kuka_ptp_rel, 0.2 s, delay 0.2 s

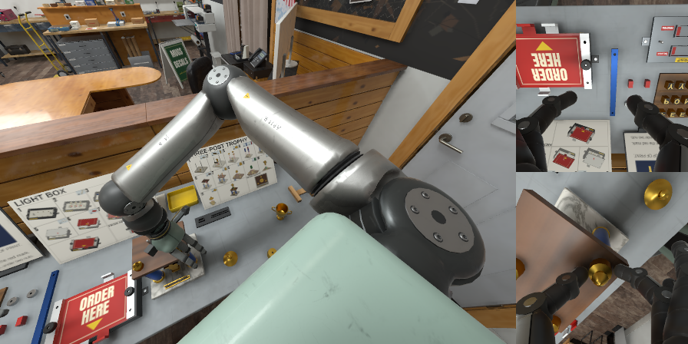R joints 101 3 -115 104 -63 5 -18, 424 35 196, 0 0 -100, -88 -47 0, 27, tips 0 -24 144, 23 80 144, 0 21 146, -23 78 145. L joints 115 64 -127 87 -77 11 1, 513 500 262, -1 0 -100, 33 94 0, 55, tips 0 37 144, 23 -102 129, 0 -36 147, -23 -103 129. Torso joints 912. Base. Camera 117 -46 786, 51 -42 -75, -63 -77 0

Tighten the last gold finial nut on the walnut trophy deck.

R: PTP_REL {A1 -0.02, A2 -0.08, A3 -0.06, A4 -0.04, A5 -0.03, A6 -0.09, A7 -0.12}
R: GRIP(28.3)
L: GRIP(55.7)
